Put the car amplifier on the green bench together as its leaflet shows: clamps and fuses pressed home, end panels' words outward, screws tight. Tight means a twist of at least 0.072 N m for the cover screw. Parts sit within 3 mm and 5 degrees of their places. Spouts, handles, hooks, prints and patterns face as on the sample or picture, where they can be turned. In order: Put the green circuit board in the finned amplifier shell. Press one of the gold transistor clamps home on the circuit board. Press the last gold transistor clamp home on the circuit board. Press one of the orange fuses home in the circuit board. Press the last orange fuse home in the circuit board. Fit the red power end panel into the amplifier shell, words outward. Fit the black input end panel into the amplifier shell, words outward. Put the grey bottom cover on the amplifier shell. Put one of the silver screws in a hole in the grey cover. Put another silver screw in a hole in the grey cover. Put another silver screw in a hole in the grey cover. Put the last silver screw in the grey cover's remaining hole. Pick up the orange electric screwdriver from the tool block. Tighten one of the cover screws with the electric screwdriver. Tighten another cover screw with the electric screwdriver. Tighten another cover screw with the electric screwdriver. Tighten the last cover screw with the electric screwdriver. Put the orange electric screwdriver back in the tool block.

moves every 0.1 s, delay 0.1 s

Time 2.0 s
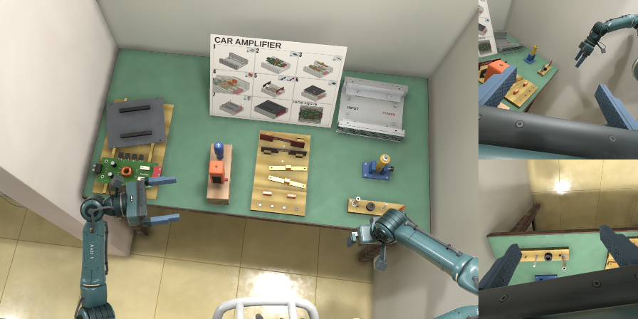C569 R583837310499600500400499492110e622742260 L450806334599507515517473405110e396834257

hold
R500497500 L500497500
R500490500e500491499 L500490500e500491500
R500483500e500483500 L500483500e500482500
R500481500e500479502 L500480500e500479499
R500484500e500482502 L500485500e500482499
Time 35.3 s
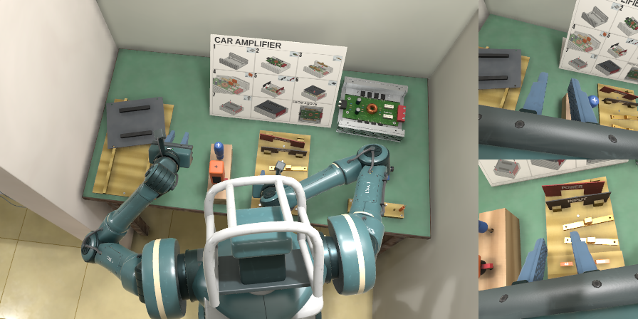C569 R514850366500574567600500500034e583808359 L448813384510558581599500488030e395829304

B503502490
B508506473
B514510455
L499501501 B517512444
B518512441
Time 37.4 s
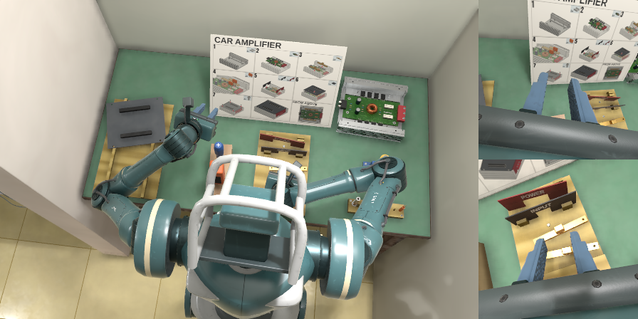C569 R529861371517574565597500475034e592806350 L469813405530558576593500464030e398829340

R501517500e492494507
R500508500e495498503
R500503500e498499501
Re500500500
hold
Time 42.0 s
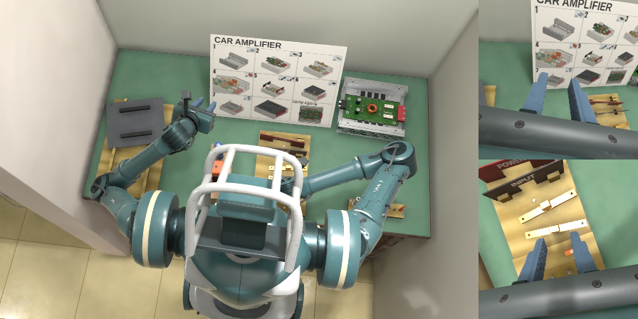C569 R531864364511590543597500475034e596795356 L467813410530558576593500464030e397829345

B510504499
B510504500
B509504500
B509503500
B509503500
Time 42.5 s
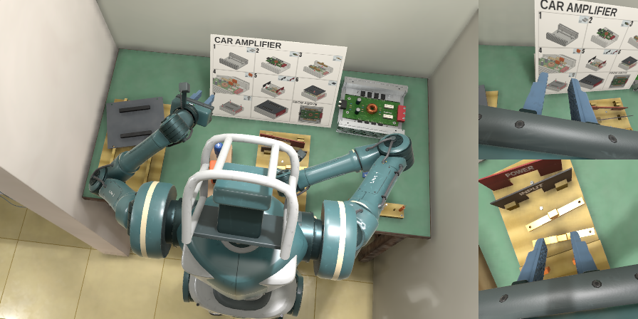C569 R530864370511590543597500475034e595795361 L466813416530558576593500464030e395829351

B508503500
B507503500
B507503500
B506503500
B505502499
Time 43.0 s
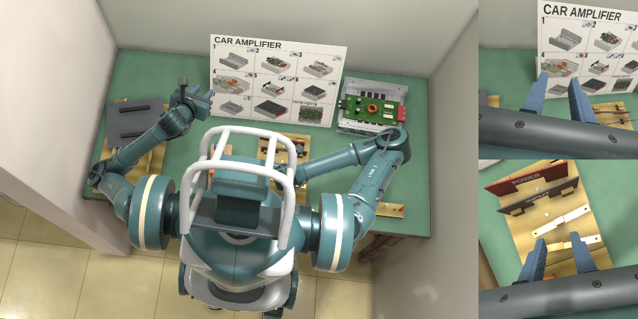C569 R529864374511590543597500475034e594795366 L465813420530558576593500464030e394829355

B503501499
B502501500
hold
hold
hold
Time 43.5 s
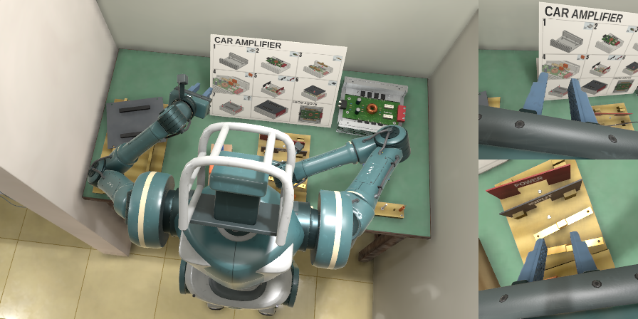C569 R528864376511590543597500475034e593795368 L464813422530558576593500463030e394829357

hold
hold
hold
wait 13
R501508496498500501500
R502516491496500501500
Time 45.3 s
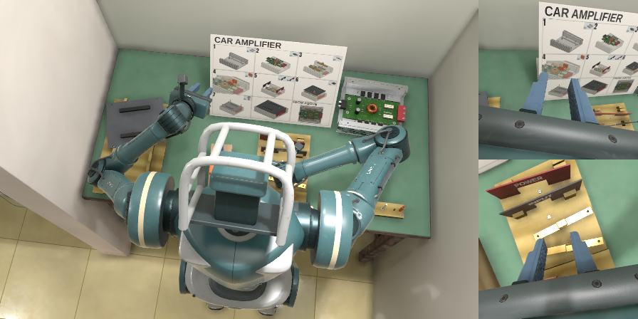C569 R528864376511590542597500475034e593795368 L464813422530558576593500463030e394829357

R503520489496500501500
R503518491496500501500
R502511494
R500504498
hold
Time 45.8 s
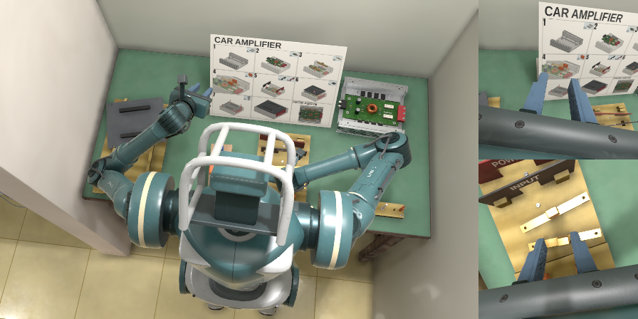C569 R530872371509593537597500475034e595799365 L464813422530558576593500463030e394829357

hold
R502505499
R503512498499499500500
R503517498e500505498
R502519499e498506499
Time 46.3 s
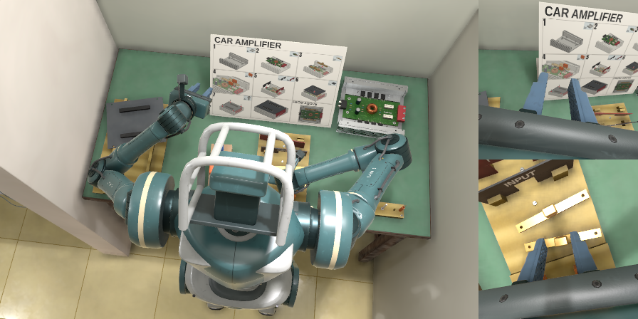C569 R530875371509593536597500476034e595801364 L464813422530558576593500463030e394829357

R501516500
R500510500
R500504500
hold
R500501500
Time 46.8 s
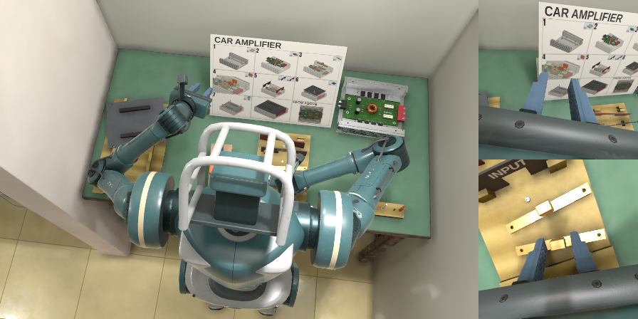C569 R531881371509593536597500476034e594803364 L464813422530558576593500463030e394829357

hold
R500500500500500500466
hold
hold
hold
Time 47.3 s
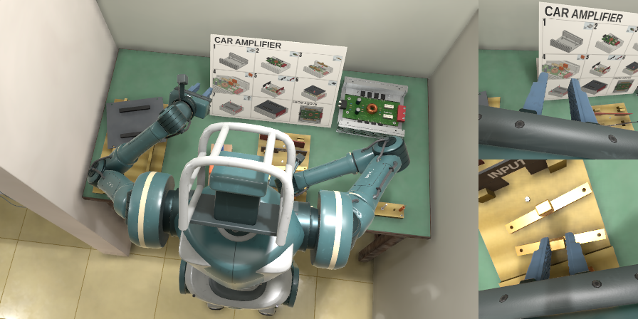C569 R531881371509593536597500476020e594803363 L464813422530558576593500463030e394829357

hold
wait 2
R500498500
R500495500
R500491500
R500487501
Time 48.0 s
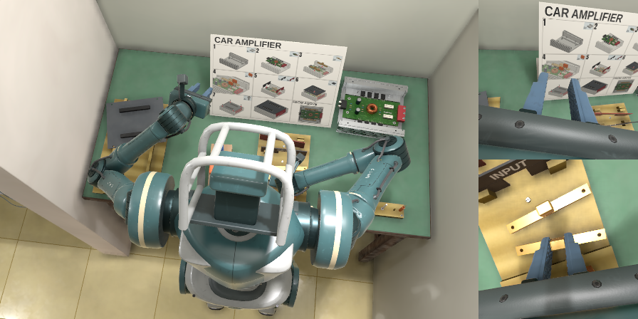C569 R531880371509593536597500476019e595803363 L464813422530558576593500463030e394829357

R503482503
R508477506
R514473510e516475495
R520471515e522469490
R527469519e527467481
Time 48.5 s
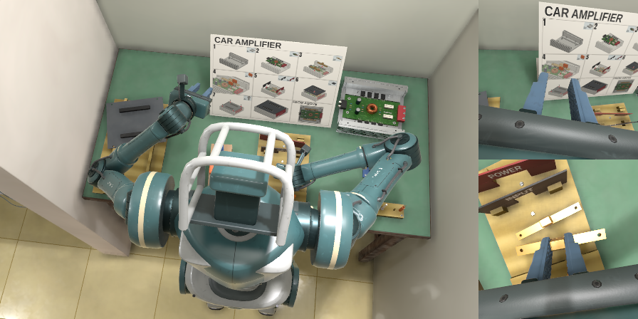C569 R535868374509593536597500476019e600795362 L464813422530558576593500463030e394829357

R532467520500499500500e530468472
R537468520e532469464
R540472517e530474459
R543477515e527481456
R545481515500499499500e522486454
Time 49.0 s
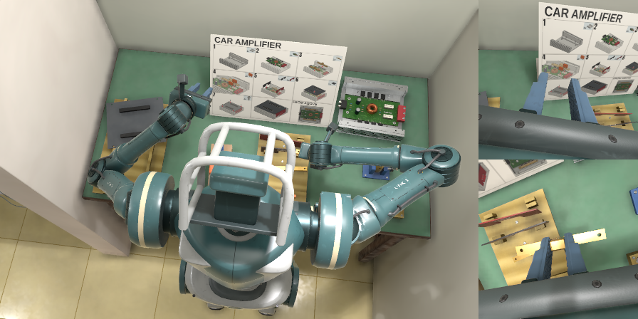C569 R551853384508593536597500477019e616779347 L464813422530557576593500463030e393829357

R544487519
R542492524500499499500
R541496530
R539501534501498500500
R536505538
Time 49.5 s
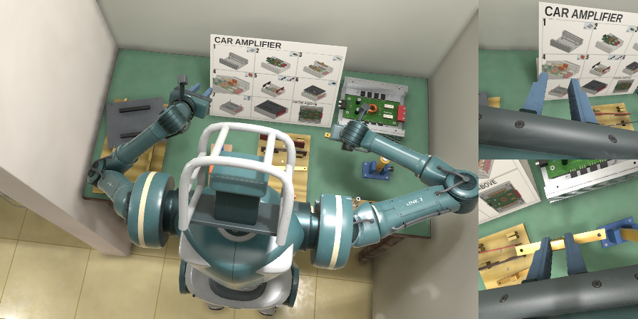C569 R576847398508593536598500479019e624775329 L464813422530558576593500463030e393829357

R532508540500499499500
R528510543500499499500e492498523
R526512544e490500527
R525513545500499500500e488501528
R524514544500499500500
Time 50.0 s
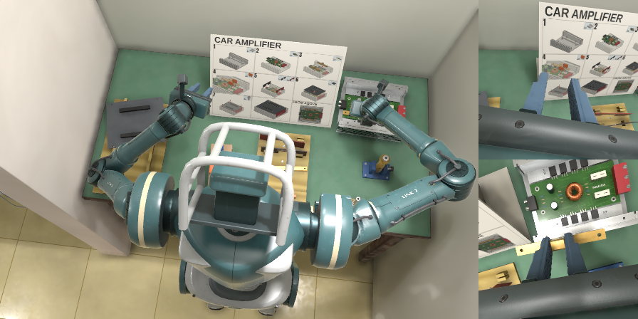C569 R592852421507593536598500481019e621775336 L464813422530558576593500464030e394829357

R524515544500499499500
R523515545501499499500
R522516542
R520518538500499500500
R515521530
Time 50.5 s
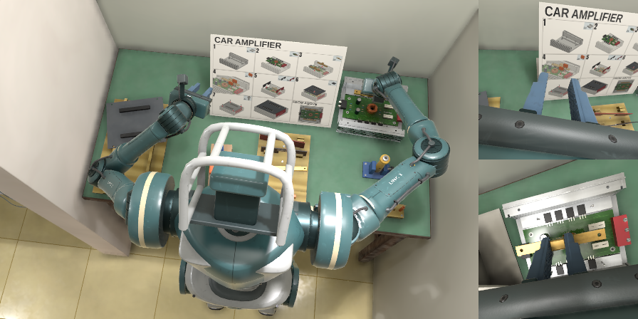C569 R604860444506593537598500482019e611780353 L464813422530558576593500464030e394829357

R511523522
R506522512
R502521505
R500516502
R499510500
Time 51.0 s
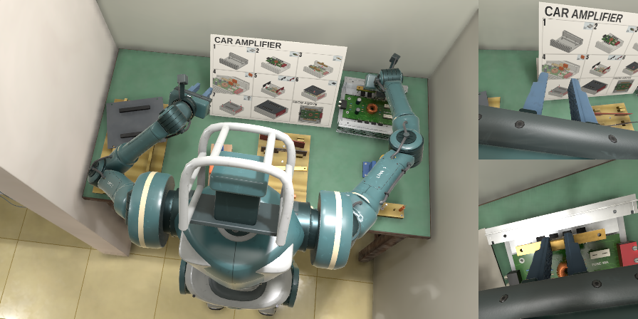C569 R608871453506593537599500483019e600791363 L464813422530558576593500463030e394829357

R499505500
hold
R500500500500499500500
hold
R500499500500500500500
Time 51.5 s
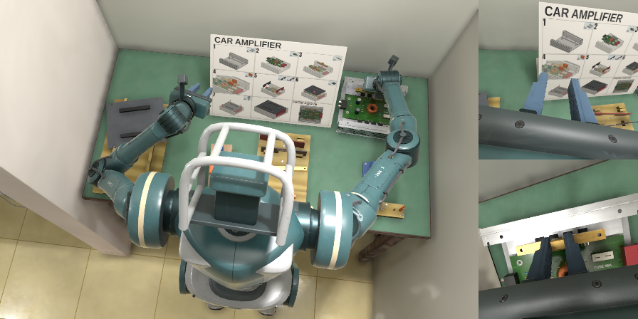C569 R608873453506593537599500484019e599793364 L464813422530558576593500463030e394829357

hold
R500500500
Re501508496
Re501513494
Re501514494
Re500513495
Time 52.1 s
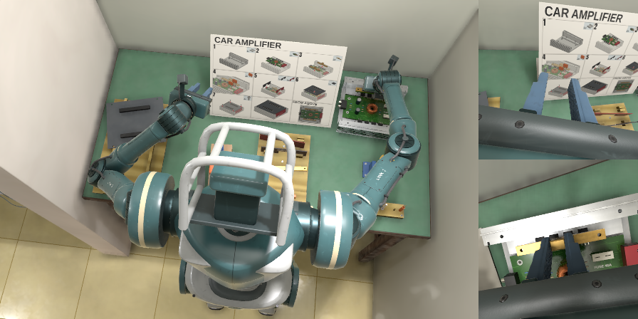C569 R608873453506593537599500484019e599796363 L464813422530558576593500463030e394829357

R500501499e500513495
Re499512496
Re498512497
Re496513497
Re496513497
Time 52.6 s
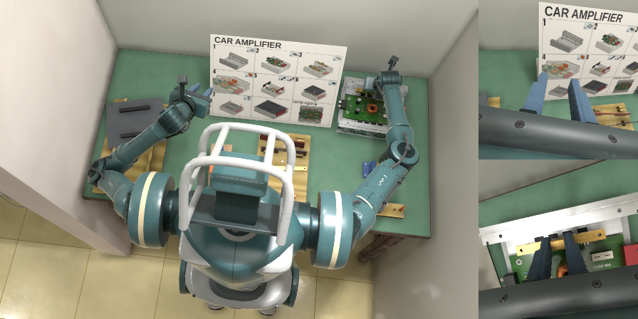C569 R608873453506593537599500484019e599803360 L464813422530558576593500463030e394829357

Re495513498
Re495512498
Re494512499
R500500499
Re497506500
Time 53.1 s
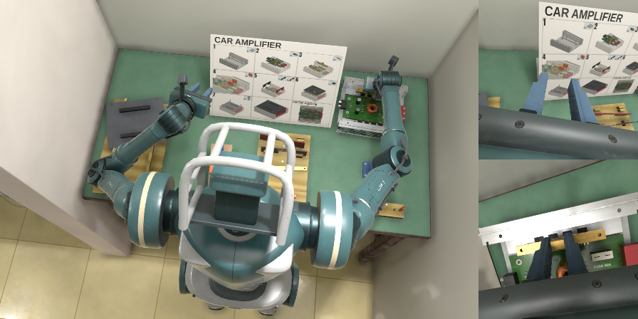C569 R608873453506593537599500484019e596810359 L464813422530558576593500463030e394829357

hold
hold
hold
R501502501
R502503503
R501505503
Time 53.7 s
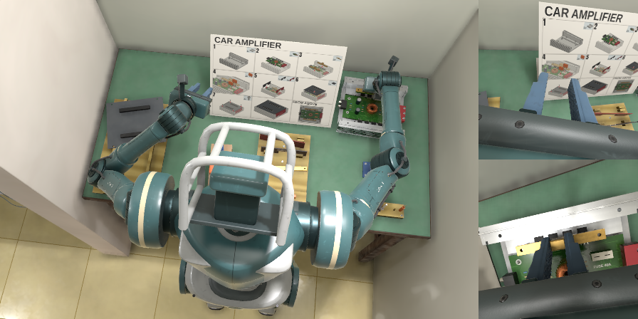C569 R608873453506593537599500484019e595811359 L464813422530558576593500463030e394829357

R500506502
R500507500
R500505500
R500502500
hold
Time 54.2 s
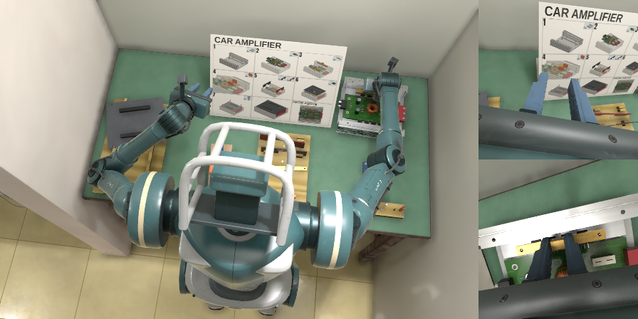C569 R609876454506593537599500484019e593811360 L464813422530558576593500463030e393829357

hold
R500501500
R500503501
R500506501
R500508501
R500511501
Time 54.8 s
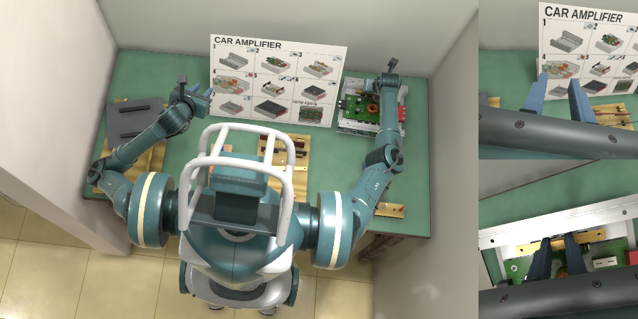C569 R609877454506592538599501484019e592811361 L464813421530557576593500463030e394829357

R500515501
R500517501
R500518501
hold
hold
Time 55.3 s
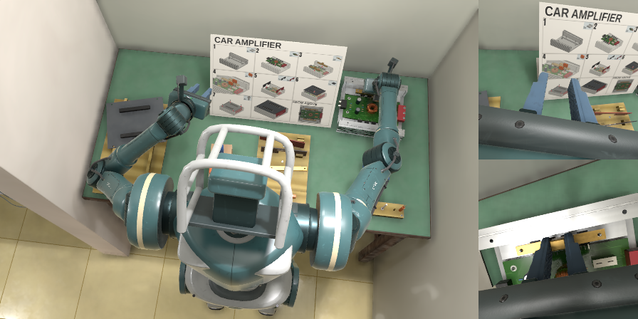C569 R609877454506592538599501484019e590811363 L464813421530557576593500463030e393829357

R500515501
R500512501
R499508500
R499503499
R499500499
R499498498
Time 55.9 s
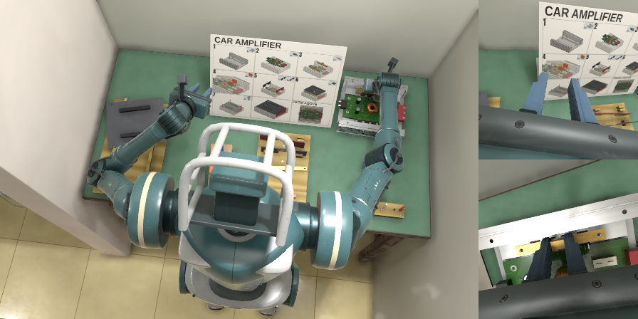C569 R609877455506592538599501484019e592811361 L464813422530558576593500464030e393829357

hold
hold
hold
hold
R500499500
R500500500
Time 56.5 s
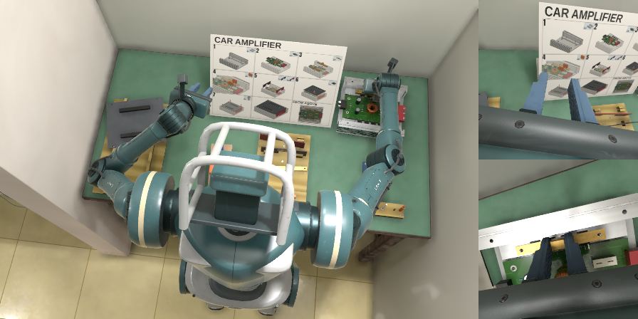C569 R609877454506592538599501484019e593811361 L464813422530558576593500464030e394829357

R500500500500500499511
R500501500
hold
hold
R500500500
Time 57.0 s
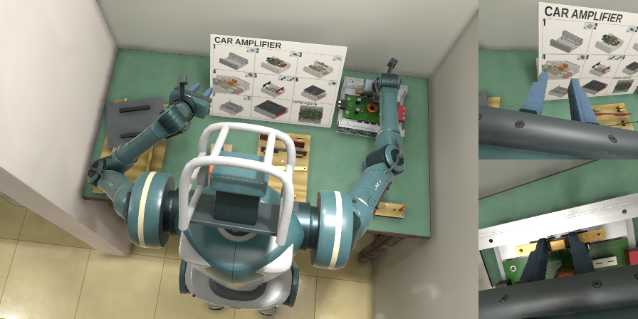C569 R609877454506592538599500484030e592811361 L464813422530558576593500463030e394829357

R500496500
R500492500
R500485499
R499480497
R496478490499500501500
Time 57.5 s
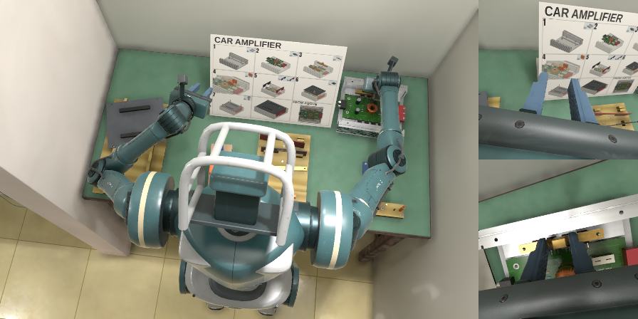C569 R609875454506592538599500484030e594811360 L464813422530558576593500463030e393829357

R492480482499500501504
R488486471499499500500
R483491461499498500500
R479494454498498501500
R477496451498498501500
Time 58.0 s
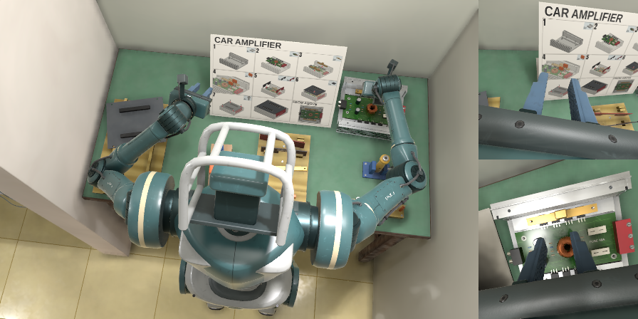C569 R604865442506593536599500485034e607811346 L464813422530558576593500463030e393829357

R473498452498498501500
R469500455498498501500
R465501458497497500500
R461502460497497500500
R459503462498498501500
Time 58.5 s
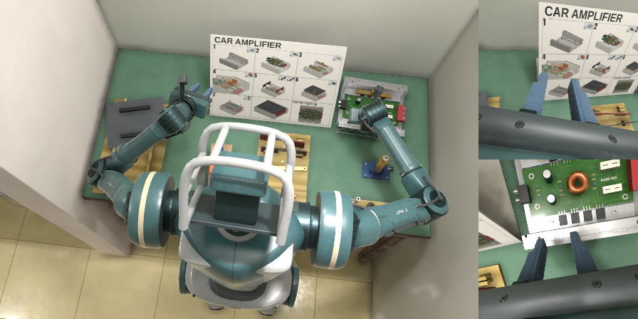C569 R589864416504594533599499489034e617809329 L464813422530558576593500463030e393829357

R458505463498498501500
R456506466497497501500
R455507469497497501500
R454508474498498501500
R451509477498498500500
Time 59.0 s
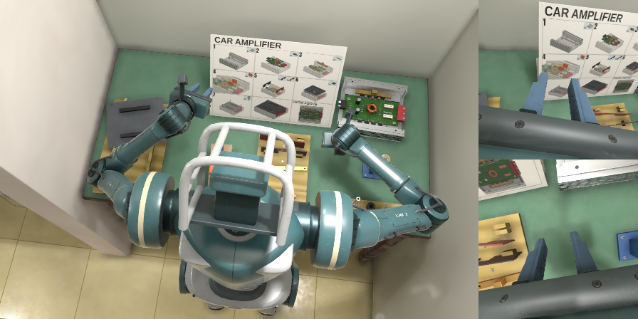C569 R566866397502595530600500494034e616812325 L464813422530558576593500463030e393829357

R448509481498498500500
R448509484498498500500
R453509487498498501500
R461507489
R472505492499499500500
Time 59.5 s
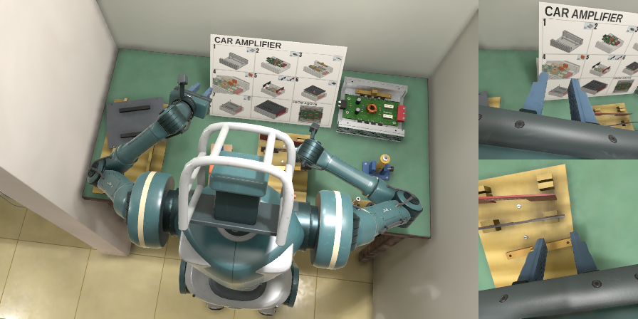C569 R542870387501596527600500497034e604826332 L464813422530558576593500464030e394829357

R482503495499499500500
R492502498
R498501499
hold
hold
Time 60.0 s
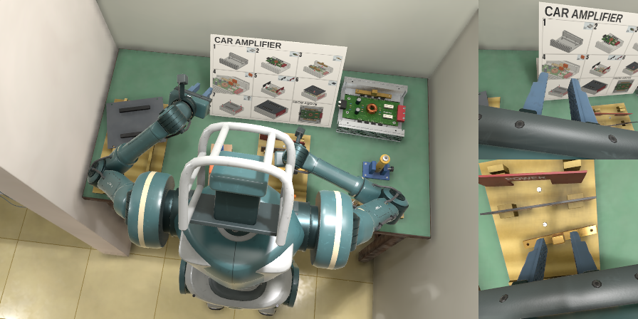C569 R532872383501597526600500498034e598831335 L464813422530558576593500463030e394829357

R499505500500499500500
R499511499
R499516499500499500500
R499518500
R499516500
R500510499
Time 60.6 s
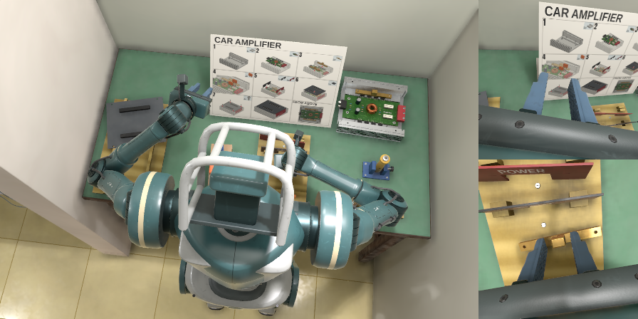C569 R531877383500597526600500500034e597832333 L464813422530558576593500463030e393829357

R500504500
hold
R500500500
hold
R500500500500500500466
hold
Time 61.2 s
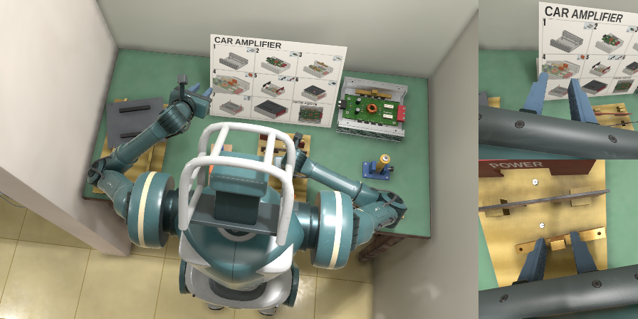C569 R531881383500597526600500500034e597832332 L464813422530558576593500463030e393829357

hold
hold
hold
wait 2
R500498500
R500495500
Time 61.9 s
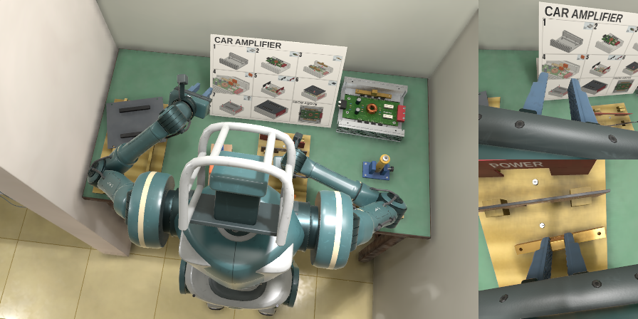C569 R531881383500597526600500500019e597832333 L464813422530558576593500463030e393829357

R500490500
R501486501
R504482503
R508480504
R516480509500501500500
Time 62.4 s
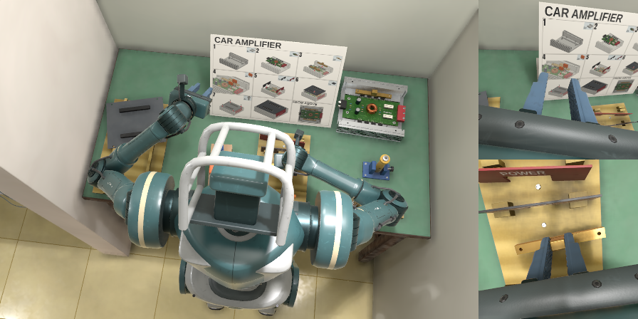C569 R532875383500597526600500500019e598831334 L464813422530558576593500463030e393829357

R526482515500502500500
R535486520500503500500
R543489524500503500500
R547491526500503500500
R547492526501503500500
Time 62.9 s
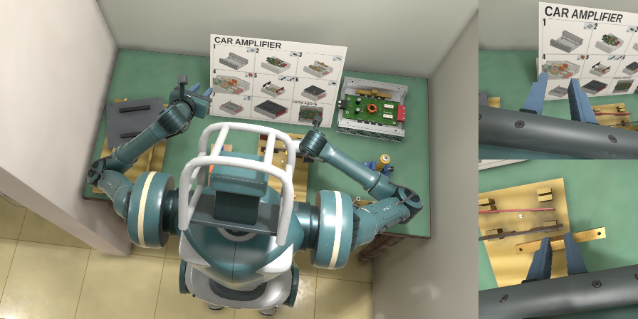C569 R547867392501597525600500496019e606823333 L464813422530558576593500463030e393829357

R548493526501503499500
R549493526500503499500
R548494526500503500500
R547495526500503500500
R548496527500503500500
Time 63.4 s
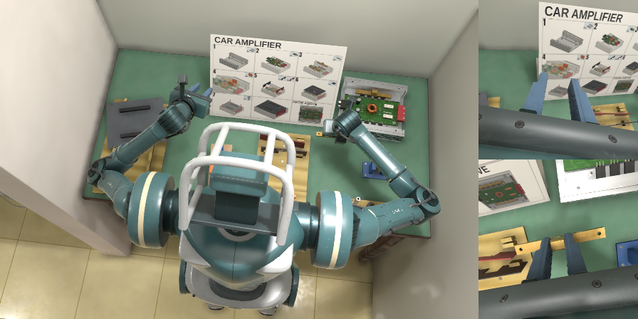C569 R572863407502597525600500491019e614813331 L464813422530558576593500463030e393829357

R548498526500503500500
R545501525501503499500
R541504522501503499500
R534509518
R524515513500502500500
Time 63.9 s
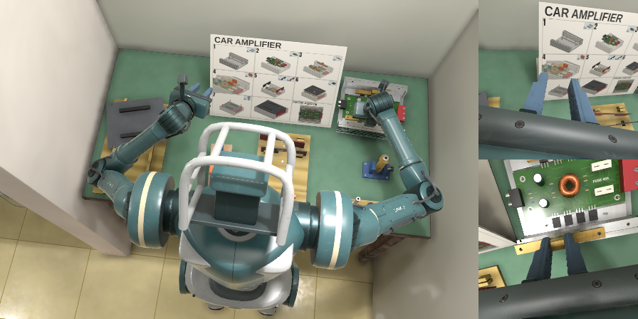C569 R594862420504597526599500486019e614810334 L464813422530558576593500463030e393829357

R514519508
R506519504
R502515500
R501510499
R500505500
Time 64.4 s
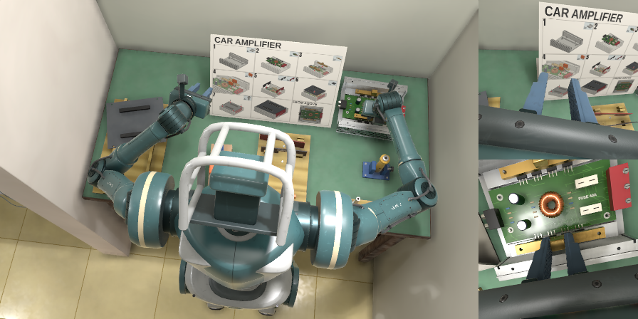C569 R604871426504597526599500483019e611813337 L464813422530558576593500463030e393829357

hold
hold
hold
R499502498
R498504496501500500500
R498507495501499500500
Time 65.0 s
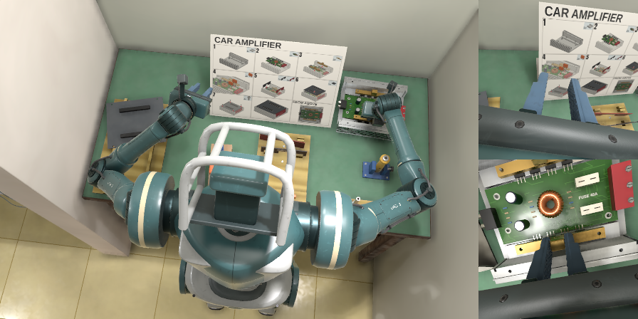C569 R604873425504597526599500483019e611813337 L464813422530558576593500463030e394829357

R499508496
R500507498
R500505500
hold
hold
